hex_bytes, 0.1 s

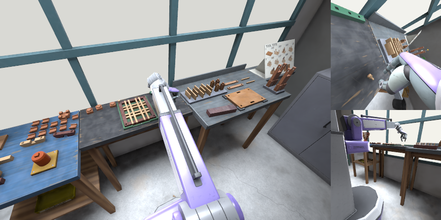R 53 591 712, 23 95 -21, 68 0 73, 7, tips 15 29 122, 15 66 123, 6 36 87, -8 32 79, -18 32 71. Base. Camera 1487, 0 68 73, 100 0 0

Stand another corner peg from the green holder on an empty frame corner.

86B7F88178006DD802ED7800800800800800800800800800800800800800800800800800800
